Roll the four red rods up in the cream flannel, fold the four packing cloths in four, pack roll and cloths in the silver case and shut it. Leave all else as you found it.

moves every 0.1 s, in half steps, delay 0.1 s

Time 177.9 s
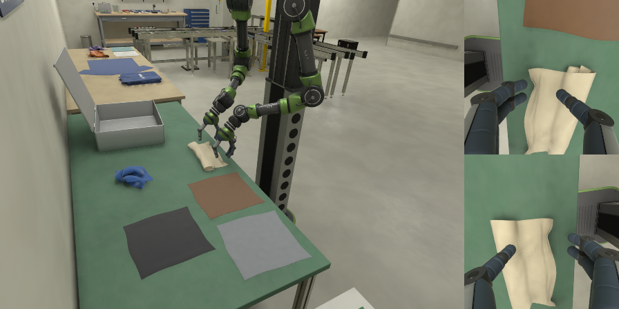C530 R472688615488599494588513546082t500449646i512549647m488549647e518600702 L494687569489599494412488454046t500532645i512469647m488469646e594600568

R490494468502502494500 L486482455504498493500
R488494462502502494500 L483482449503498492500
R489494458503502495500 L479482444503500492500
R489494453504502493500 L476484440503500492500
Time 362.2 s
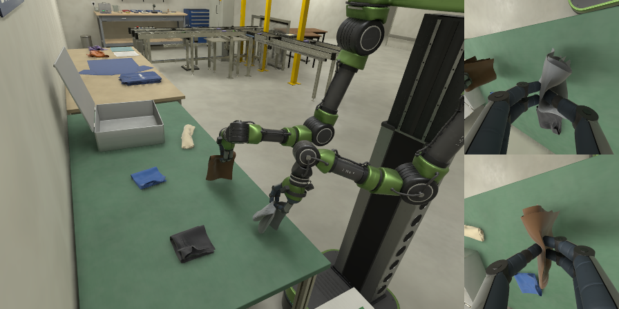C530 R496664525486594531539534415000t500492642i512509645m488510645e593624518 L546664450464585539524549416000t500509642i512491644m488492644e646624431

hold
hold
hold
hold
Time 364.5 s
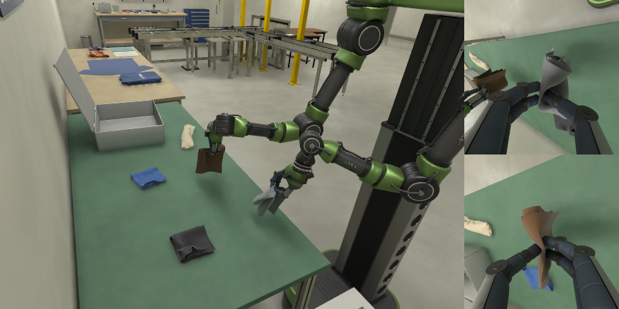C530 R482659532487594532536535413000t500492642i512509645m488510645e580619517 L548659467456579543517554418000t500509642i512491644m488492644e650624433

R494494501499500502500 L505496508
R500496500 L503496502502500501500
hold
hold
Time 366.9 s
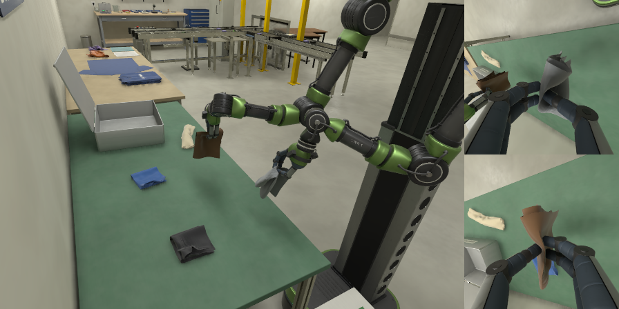C530 R480638533487594532536534413000t500492642i512509645m488510645e579599517 L548638469456578544516555418000t500509642i512491644m488492644e650604434

R504470500e498458499 L504470498e501460498
R504484498 L503486499
hold
hold
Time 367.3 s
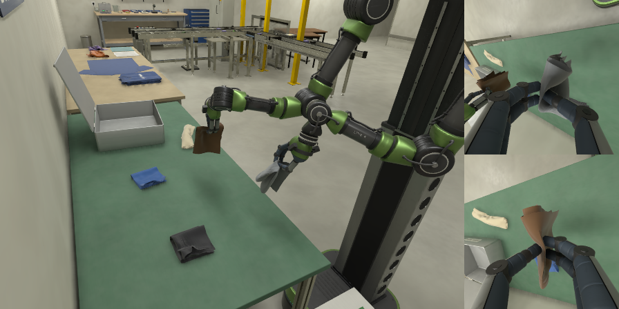C530 R481633533487594532536534413000t500492642i512509645m488510645e579594517 L548634469456578544516555418000t500509642i512491644m488492644e650599434

hold
R503496499
hold
hold
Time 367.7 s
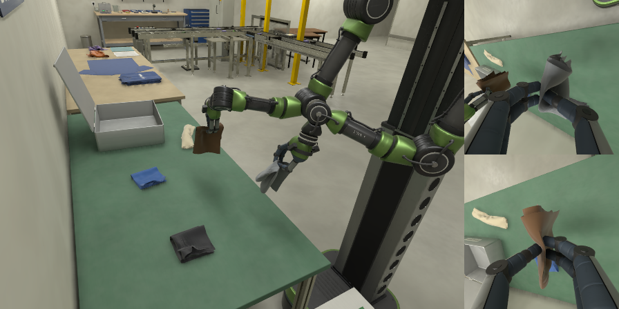C530 R481633533487594532536534413000t500492642i512509645m488510645e579594517 L548634469456578544516555418000t500509642i512491644m488492644e650599434

hold
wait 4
B500499500
B501496500
B502493500
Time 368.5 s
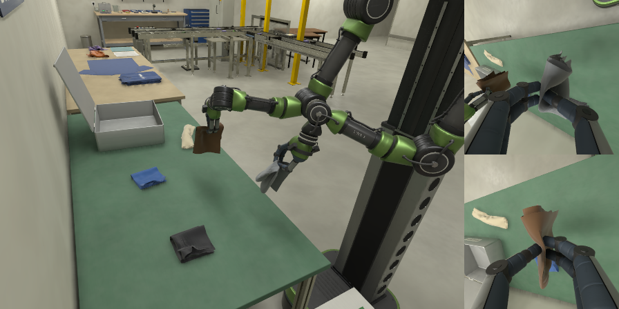C530 R481633533487594532536534413000t500492642i512509645m488510645e579594518 L548634469456578544516555418000t500509642i512491644m488492644e650599434

B503489500
B503486500
B504483500
B505480500
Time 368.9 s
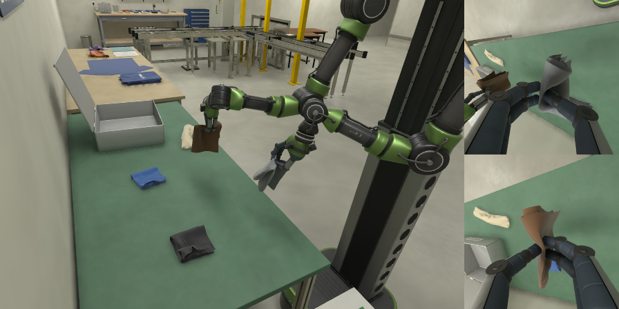C530 R477633536487594532536534413000t500492642i512509645m488510645e575594522 L544634473456578544516555418000t500509642i512491644m488492644e646599438

B506476499
B507473499
B508470500
B509467500
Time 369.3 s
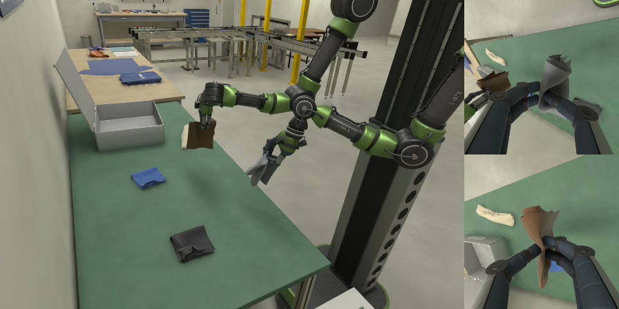C530 R470633545487594532536534413000t500492642i512509645m488510645e566594531 L537634481456578544516555418000t500509642i512491644m488492644e637599447

B509464500
B510462499
B511459499
B511456499
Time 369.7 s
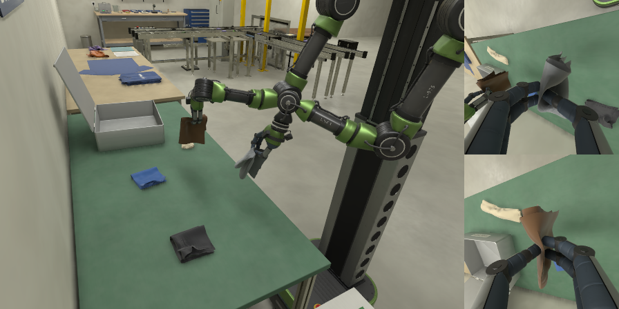C530 R458633557487594532536534413000t500492642i512509645m488510645e555594544 L525634494456578544516555418000t500509642i512491644m488492644e625599460

B512453500
B513451500
B513449499
B513447499
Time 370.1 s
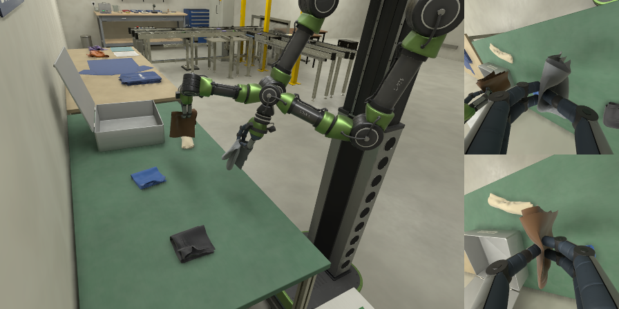C530 R444633573487594532536534413000t500492642i512509645m488510645e540594560 L510634509456578544516555418000t500509642i512491644m488492644e610599476

B514444499
B515442500
B515441500
B516440499
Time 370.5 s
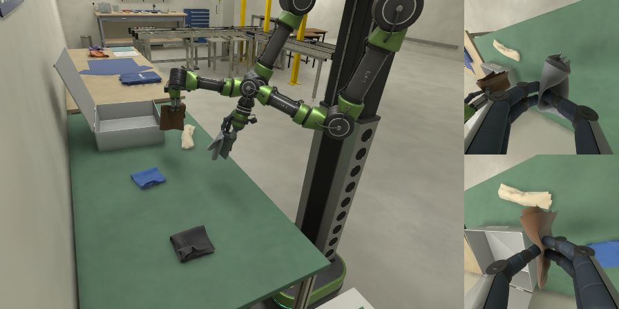C530 R426633592487594532535534413000t500492642i512509645m488510645e522594579 L493634528456578544516555418000t500509642i512491644m488492644e593599495

B516438499
B516437499
B516436499
B517435499
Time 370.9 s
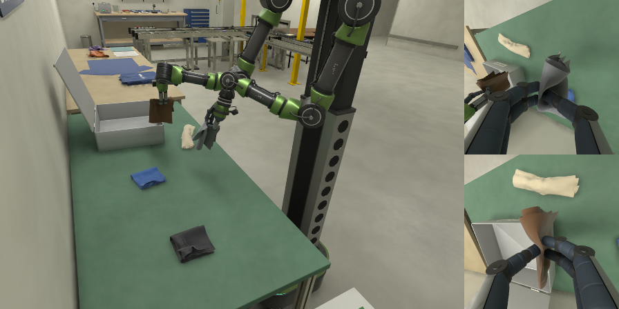C530 R407633613487594532535534413000t500492642i512509645m488510645e503594600 L474634549456578544515555418000t500509642i512491644m488492644e573599515

B517434500
B517434500
B517434499
B517434499
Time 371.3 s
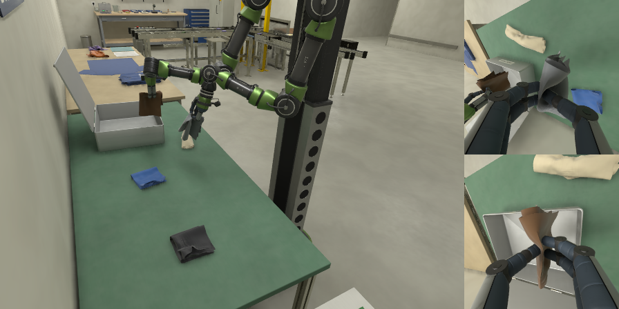C530 R387633635487594532535534413000t500492642i512509645m488510645e483594622 L453634571456578544515555418000t500509642i512491644m488492644e553599537

B517433499
B517433499
B517434499
B517434499
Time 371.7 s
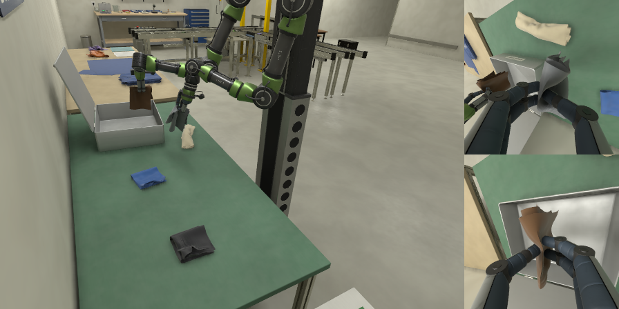C530 R367633658487594532535534413000t500492642i512509645m488510645e462594644 L433634594456578544515555418000t500509642i512491644m488492644e532599560

B517435499
B516436500
B516437500
B516438499
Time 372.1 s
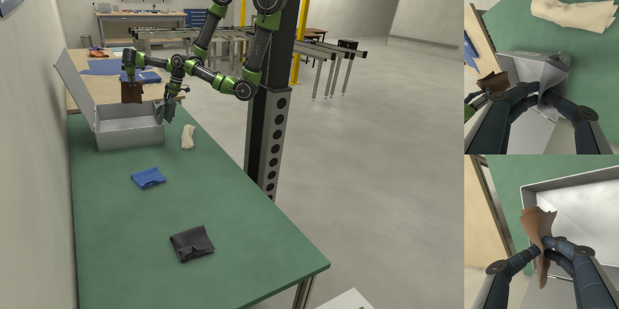C530 R347633680487594532535534413000t500492642i512509645m488510645e443594666 L413634616456578544515555418000t500509642i512491644m488492644e513599581

B516439499
B515441499
B515443499
B514445499
